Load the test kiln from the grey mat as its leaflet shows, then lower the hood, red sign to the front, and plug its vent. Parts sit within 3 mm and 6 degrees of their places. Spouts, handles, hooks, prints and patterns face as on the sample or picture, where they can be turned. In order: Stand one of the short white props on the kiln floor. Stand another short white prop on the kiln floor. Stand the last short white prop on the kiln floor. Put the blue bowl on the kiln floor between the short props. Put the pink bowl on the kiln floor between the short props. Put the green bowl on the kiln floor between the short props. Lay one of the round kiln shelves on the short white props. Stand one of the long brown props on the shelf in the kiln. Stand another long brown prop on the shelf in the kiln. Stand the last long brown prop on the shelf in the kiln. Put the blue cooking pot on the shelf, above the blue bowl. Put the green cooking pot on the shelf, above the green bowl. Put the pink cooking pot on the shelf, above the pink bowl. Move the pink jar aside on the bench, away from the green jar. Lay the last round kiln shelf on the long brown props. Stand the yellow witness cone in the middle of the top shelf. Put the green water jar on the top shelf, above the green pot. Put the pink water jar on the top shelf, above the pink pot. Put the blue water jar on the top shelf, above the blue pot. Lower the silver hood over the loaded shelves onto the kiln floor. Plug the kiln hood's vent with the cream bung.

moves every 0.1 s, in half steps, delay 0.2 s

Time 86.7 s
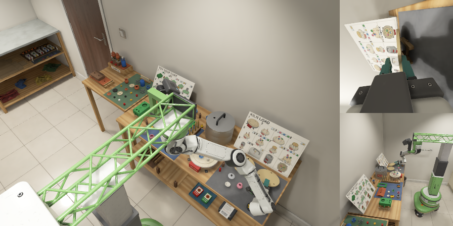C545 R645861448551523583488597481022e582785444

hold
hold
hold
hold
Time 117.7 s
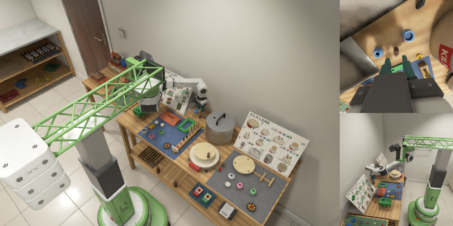C545 R552856611500600500554500416033e472778605

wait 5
R500498498
hold
R500498500
hold
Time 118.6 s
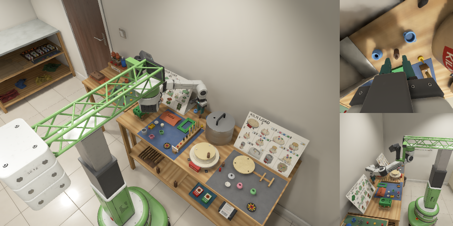C545 R552858611500600500554500416033e472779604

hold
R500512500498498500500
R500524500
R500532500
R498536498
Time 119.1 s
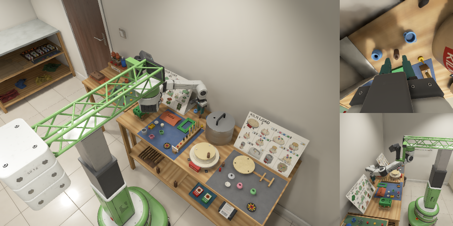C545 R552860611500600499555500416033e473780604

R498536500
R500534500
R500532500
R500528500
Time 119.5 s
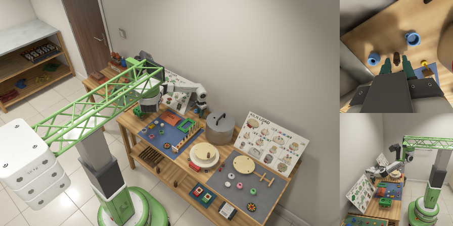C545 R552868611500600499555500416033e474784602

R500516500
Re500498500
hold
R500498500500500500480
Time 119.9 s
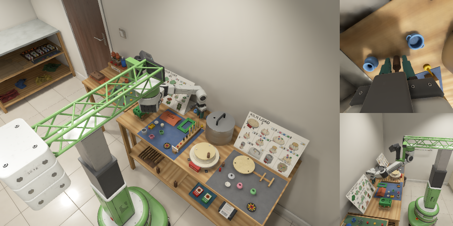C545 R552872611500600500555500416033e475786601

hold
hold
hold
hold
hold
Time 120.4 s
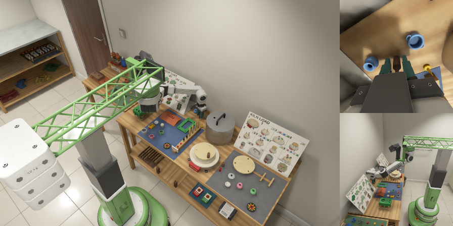C545 R552872611500600499555500416027e475786601

hold
hold
R500500500500500500492
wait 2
R500478500
R500452498
R498422498500502498500e484458522
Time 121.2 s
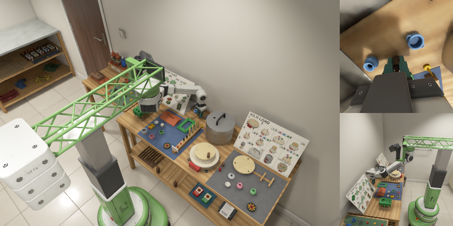C545 R552872611500600499555500416019e475785601

R496402494500506500500
R492394482500506500500
R484400464500506500500
R475416444500508500500e470460516
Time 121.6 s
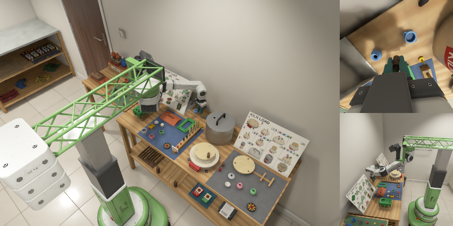C545 R552854610500600500552500415019e470775606

R467434424500508502500e470466512
R461456410498506502500e472484506
R457474402498506500500e474496502
R457484396500506500500
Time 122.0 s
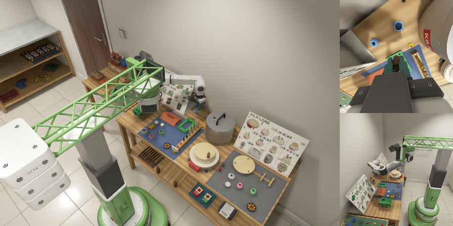C545 R546837596501600501548500412019e463769608

R461488394500506500500
R467490392498506502500
R471490392498506502500e526510496
R479488390500506500500e542512494
